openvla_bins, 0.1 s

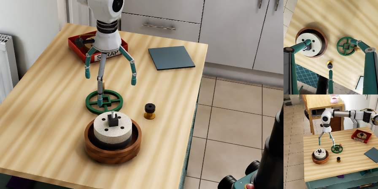R -108 -25 1316, -5 80 60, 18 -59 79, 157, tips 0 -84 199, 74 43 200, -74 43 200. Base. Camera 932, 4 -80 -60

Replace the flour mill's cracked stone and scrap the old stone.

124 128 148 127 115 119 227 128 128 128 128 128 128 128 128 128 128 128 128
